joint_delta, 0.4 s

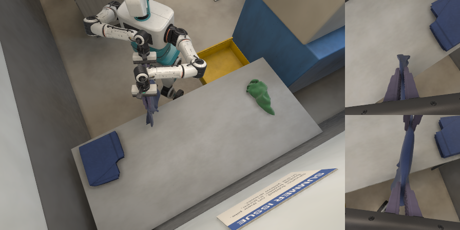R joints 118 -12 -81 87 96 -86 71, 354 189 1123, 32 20 -93, 51 -86 -1, 11. L joints 115 48 -92 94 94 -102 76, 514 286 1121, 22 13 -97, 51 -86 0, 9. Torso joints 368. Base. Camera 799 633 2154, -28 -18 -94, -48 88 -2

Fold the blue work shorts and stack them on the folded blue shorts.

R500500500500500500500495 L500499500499500500499497 B559500500
